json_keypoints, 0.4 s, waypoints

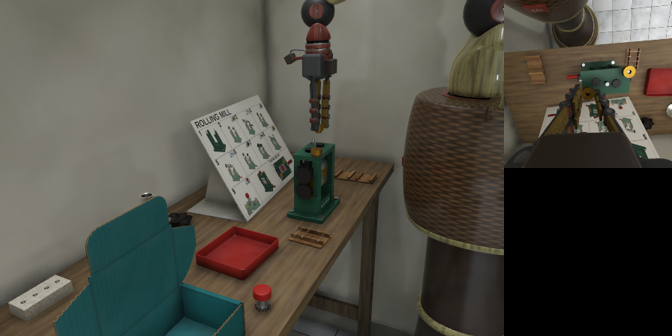R 408 127 239, -1 0 -100, 0 100 0, 26. Camera -4 1128 490, 50 -80 -33, -85 -52 -5
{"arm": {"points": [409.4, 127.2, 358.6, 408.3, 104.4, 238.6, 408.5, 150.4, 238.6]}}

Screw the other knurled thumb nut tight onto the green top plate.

{"arm": {"points": [411.1, 126.2, 358.3, 410.1, 109.0, 238.3, 410.2, 143.9, 238.4]}}
